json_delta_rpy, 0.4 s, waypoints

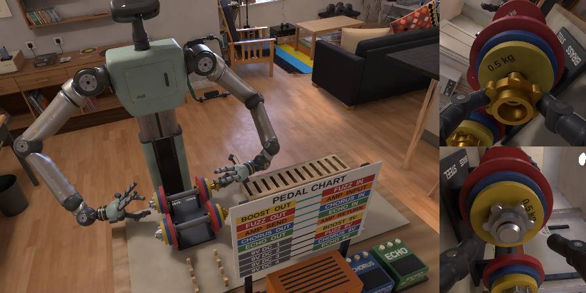R 402 -158 99, 20 98 4, -2 -4 100, 64, tips 0 -42 144, 23 103 129, 0 40 147, -23 98 133. L 403 159 99, 18 -98 -5, -44 -3 -90, 39, tips 0 30 144, 23 -83 143, 0 -27 146, -23 -77 145. Base. Camera 1319 -76 980, -78 22 -59, 33 94 -8

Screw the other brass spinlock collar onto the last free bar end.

{"right": {"position": {"x": -0.1, "y": 1.1, "z": 0.3}, "grip": 0.52, "thumb": {"thumb_x": 0.0, "thumb_y": -0.3, "thumb_z": 0.0}, "index": {"index_x": 0.0, "index_y": -0.6, "index_z": 0.6}, "middle": {"middle_x": 0.0, "middle_y": 0.3, "middle_z": 0.0}, "ring": {"ring_x": 0.0, "ring_y": 4.6, "ring_z": -4.7}}, "left": {"position": {"x": -0.7, "y": -9.9, "z": -0.1}, "rotation": {"roll": -0.1, "pitch": -4.2, "yaw": 0.1}, "grip": 0.19, "thumb": {"thumb_x": 0.0, "thumb_y": -25.7, "thumb_z": -8.9}, "index": {"index_x": 0.0, "index_y": -0.8, "index_z": -0.4}, "middle": {"middle_x": 0.0, "middle_y": 36.8, "middle_z": -16.0}, "ring": {"ring_x": 0.0, "ring_y": -0.1, "ring_z": -0.1}}, "base": {"forward": 0.0, "left": 0.1, "turn_left": 0.0}}
